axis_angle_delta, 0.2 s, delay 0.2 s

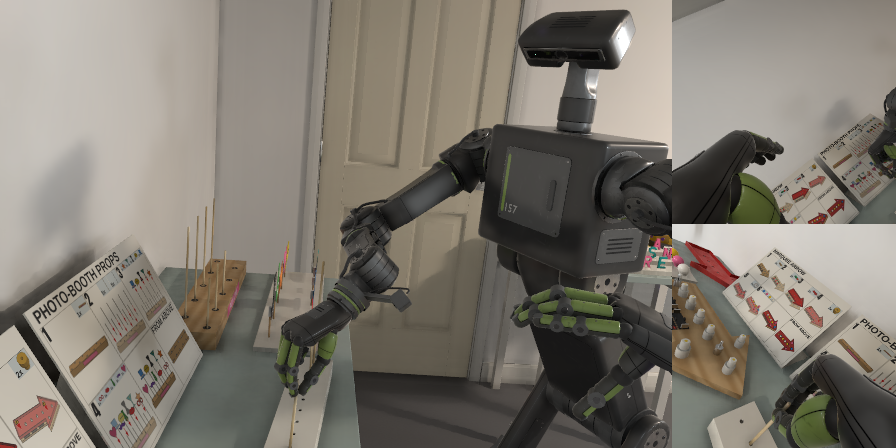R 573 70 902, 21 12 -97, 97 12 22, 0, tips 17 44 122, 16 58 126, 5 51 122, -10 40 66, -22 38 59. L 446 423 1107, 55 -56 -62, -43 44 -79, 96, tips 15 12 123, 21 -106 124, 4 -106 125, -13 -107 122, -28 -104 102. Base. Camera 902 817 1371, -43 -87 -24, -90 42 8

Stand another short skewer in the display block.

right position: 0.3 -0.3 1.5; thumb: -0.1 0.2 -0.1; index: 0.0 -0.3 -0.1; middle: 0.0 0.0 0.0; ring: 0.0 0.0 0.0; little: 0.0 0.0 0.0
left position: 0.0 0.0 0.0; rotation: 1.00 -0.03 -0.01 0.1
base: 0.0 0.0 0.0
